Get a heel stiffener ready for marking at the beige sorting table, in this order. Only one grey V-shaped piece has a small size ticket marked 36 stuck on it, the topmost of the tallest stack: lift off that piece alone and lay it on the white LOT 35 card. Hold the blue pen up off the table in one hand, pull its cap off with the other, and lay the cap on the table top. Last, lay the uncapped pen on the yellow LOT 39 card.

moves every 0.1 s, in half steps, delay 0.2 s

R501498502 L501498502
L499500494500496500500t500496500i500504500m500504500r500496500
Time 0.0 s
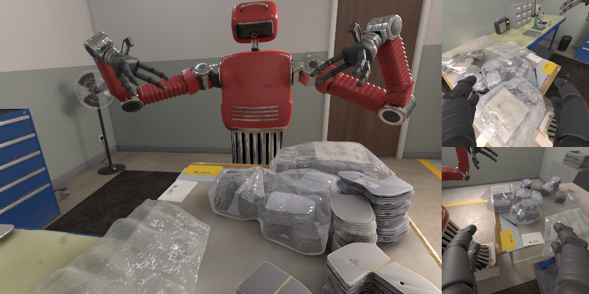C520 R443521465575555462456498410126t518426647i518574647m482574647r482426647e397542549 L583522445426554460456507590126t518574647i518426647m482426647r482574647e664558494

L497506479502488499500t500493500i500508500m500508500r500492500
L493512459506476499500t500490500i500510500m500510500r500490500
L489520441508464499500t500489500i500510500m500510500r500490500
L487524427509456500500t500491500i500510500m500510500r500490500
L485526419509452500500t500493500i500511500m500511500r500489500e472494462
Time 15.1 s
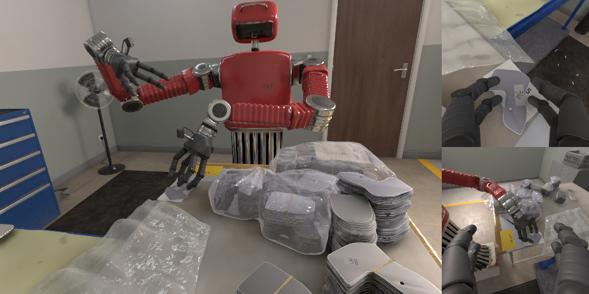C520 R443521465575555462456499410126t518426647i518574647m482574647r482426647e397542549 L466589428447578467447500585053t518534646i518466647m482467647r482533646e577551462

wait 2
L501478502
L503456503
L507430506
L513418509e507470490
L519404513
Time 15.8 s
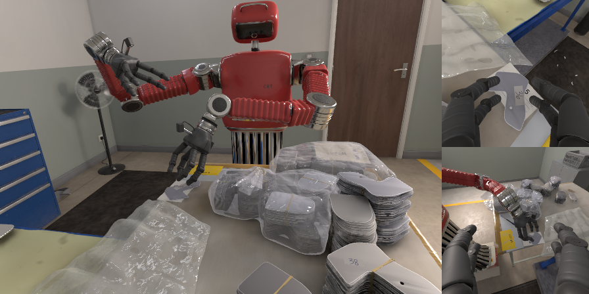C520 R443521465575555462456499410126t518426647i518574647m482574647r482426647e397542549 L466581428447578467447500585053t518534646i518466647m482467647r482534646e577548461

L525410517500500500500
L523428516
L516450510
L508474507
hold
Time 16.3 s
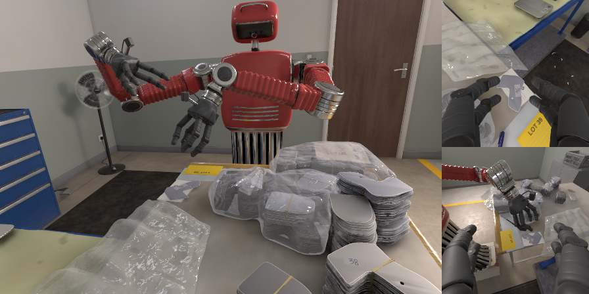C520 R443521465575555462456499410126t518426647i518574647m482574647r482426647e397542549 L471562431447578466447500585053t518534646i518466647m482467647r482534646e581539458

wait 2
Lt500502501i500498501m500497501r500502501
Lt500511503i500489503m500488502r500512503
Lt500522504i500474503m500474503r500526503
Lt500532501i500467500m500466500r500534500
Lt500527498i500471497m500471497r500529497
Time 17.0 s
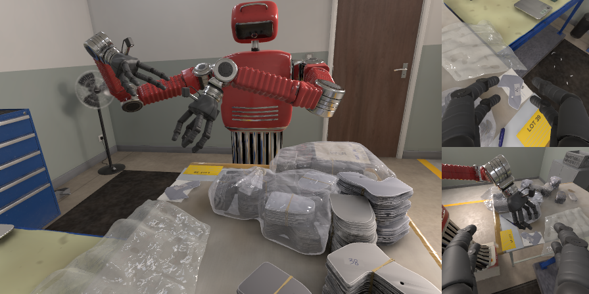C520 R443521465575555462456499410126t518426647i518574647m482574647r482426647e397542549 L472561432447578467447500585074t518545649i518455650m482456649r482545649e581539458

Lt500517497
Lt500509497m500492498
Lt500505498i500497499
hold
Lt500500499
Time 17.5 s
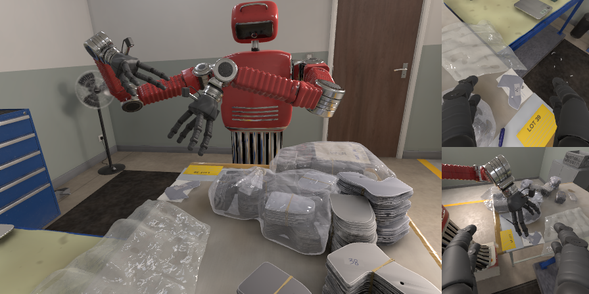C520 R443521465575555462456499410126t518426647i518574647m482574647r482426647e397542549 L472561432447578467447500585126t518573647i518427647m482426647r482573647e581539458

Lt500499500
hold
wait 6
Rt500503500i500497500m500497500r500503500 L503498503t500496500i500503500m500504500r500496500
Rt500507500i500493500m500493500r500507500 L508498503t500492500i500507500m500507500r500493500
Rt500510500i500490500m500490500r500510500 L511496504500502500500t500490500i500510500m500510500r500490500
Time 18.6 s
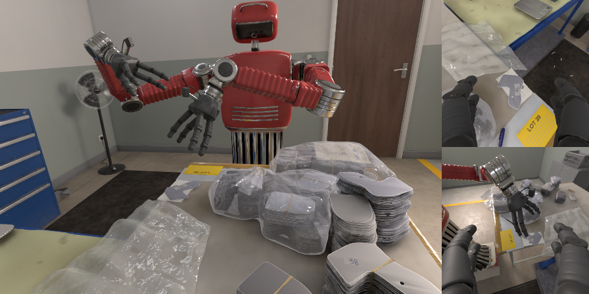C520 R443521465575555462456499410126t518427647i518573647m482573647r482427647e397542549 L472561432447578467447500585126t518573646i518427647m482427647r482573647e581539458

Rt500511500i500490500m500490500r500510500 L513496505t500489500i500511500m500510499r500490500
Rt500509500i500490500m500490500r500510500 L519496507500502500500t500491500i500511500m500510500r500489500
Rt500507500i500489500m500489500r500511500 L521498508t500493500i500511500m500510500r500489500
Rt500505500i500489500m500489500r500511500 L524498509501502497500t500495500i500511500m500511500r500489500
Rt500505500i500489500m500489500r500511500 L526498510501504497500t500495500i500511500m500511500r500489500
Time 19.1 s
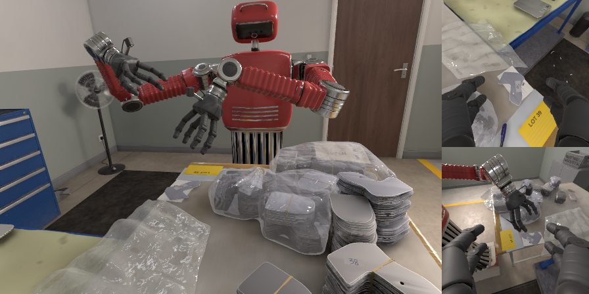C520 R443521465575555462456499410097t518443647i518556647m482556647r482444647e397542549 L476561433446578467448500585096t518557647i518445647m482444647r482555647e585539458

Rt500506500i500489499m500489499r500511499 L529496511t500494500i500511498m500511500r500489497
Rt500507499i500489494m500489494r500511494 L534496511500504500500t500493500i500511493m500511495r500488493
Rt500508500i500489490m500489490r500511490 L534496513502504499500t500492500i500511489m500511490r500489489
Rt500509498i500489487m500489487r500511487 L536498512501504497500t500491497i500511486m500511486r500489486
Rt500509495i500490489m500490489r500510489 L537500514501506497500t500491494i500510490m500510488r500490490
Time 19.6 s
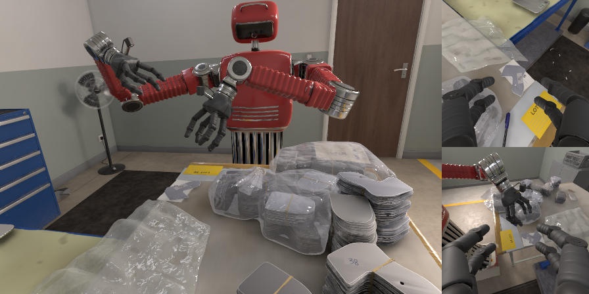C520 R443521465575555462456499410072t518451646i518540642m482540642r482460642e397542549 L484561435446579470451500587071t518548647i518461641m482460643r482538641e593540457

Rt500509491i500490493m500490493r500510493 L537498514t500491491i500510494m500510493r500490495
Rt500509489i500490497m500490497r500510497 L536498512502504499500t500491489i500510498m500510497r500490499
Rt500509489i500491499m500491499r500509499 L536498512501504497500t500491489i500510499m500510499r500489499
Rt500509492i500494499m500494499r500506499 L536498512501504497500t500491493i500505500r500494500
Rt500508496i500496500m500496500r500504500 L536498512501504497500t500492497i500505500m500506500r500495500
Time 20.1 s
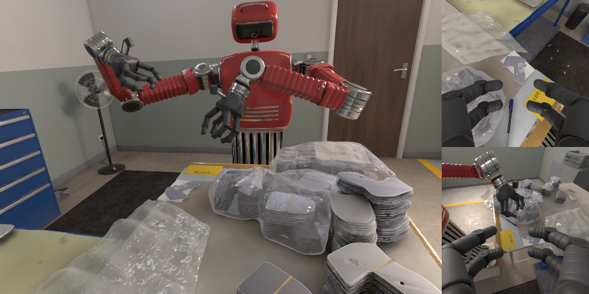C520 R443521465575555462456499410042t518466635i518524631m482524631r482476631e397542549 L494561438446580472454500589041t518533634i518476631m482475631r482523631e602541457

Rt500507499 L536502512501504497500t500494499i500505500m500505500r500496500
Rt500506500 L534504513502506499500t500495500i500504500r500497500
Rt500506500i500499500m500499500r500501500 L534506513t500494500
Rt500503499i500496498m500496498r500504498 L534510511501504497500t500494500
Rt500501500i500499500m500499500r500501500 L532514512501504497500t500495500
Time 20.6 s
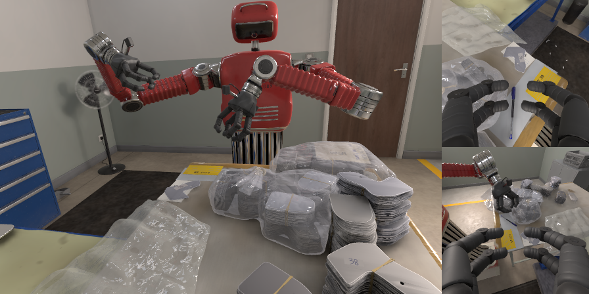C520 R443521465575555462456499410027t518477631i518521631m482521631r482479631e397542549 L503562441446581475458500591025t518523631i518483631m482482631r482517631e612542458

Ri500499499m500499499r500501499 L531516510t500499499i500502499m500502499r500498499
Rt500501501i500501501m500501501r500499501 L528518509500504500500t500497498i500506497m500506497r500494497
Rt500501500 L524520509t500500499i500501500m500501500r500499500
L519520509501502497500t500498501i500499501m500499501r500502501
Ri500501500m500501500r500499500 L517520508501502497500
